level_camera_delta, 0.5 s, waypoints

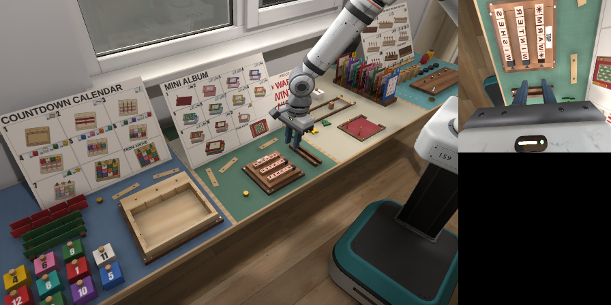R 194 596 738, -1 100 0, -55 0 83, 27. Base. Camera 1416, -2 65 76, 100 3 0

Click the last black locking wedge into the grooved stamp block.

R536518564500500500500 B500500500
